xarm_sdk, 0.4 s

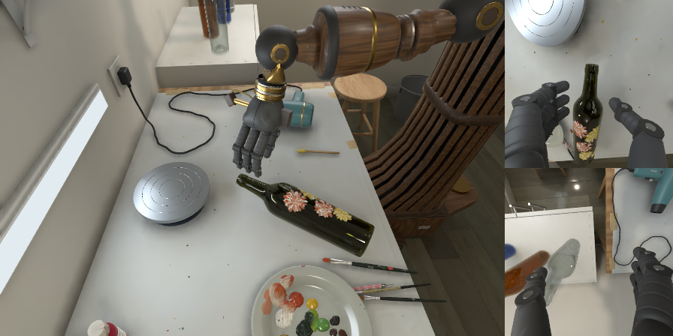R 699 -237 314, 0 0 -100, 0 100 0, 126, tips 0 -75 145, 23 74 147, 0 74 147, -23 74 147. L 614 391 72, 16 20 -97, -54 -80 -26, 61, tips 0 41 145, 23 -38 147, 0 -38 147, -23 -38 147. Camera 625 838 516, 1 -69 -73, -100 2 -3
right.set_servo_cartesian([699.3, -236.6, 314.3, 180.0, 0.0, 180.0])
right.set_gripper_position(850)
right.move_thumb(0.0, -75.3, 145.1)
right.move_index(23.0, 73.6, 146.7)
right.move_middle(0.0, 73.6, 146.7)
right.move_ring(-23.0, 73.6, 146.7)
left.set_servo_cartesian([614.3, 391.4, 72.0, -165.2, -1.2, -34.1])
left.set_gripper_position(409)
left.move_thumb(0.0, 40.6, 145.3)
left.move_index(23.0, -37.8, 146.9)
left.move_middle(0.0, -37.8, 146.9)
left.move_ring(-23.0, -37.8, 146.9)

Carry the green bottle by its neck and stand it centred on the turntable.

right.set_servo_cartesian([699.5, -236.6, 314.0, 180.0, 0.0, 180.0])
left.set_servo_cartesian([624.9, 397.3, 23.3, -165.2, -1.2, -34.1])
left.set_gripper_position(302)
left.move_thumb(0.0, 30.3, 144.3)
left.move_index(23.0, -30.9, 146.4)
left.move_middle(0.0, -30.9, 146.4)
left.move_ring(-23.0, -30.9, 146.4)
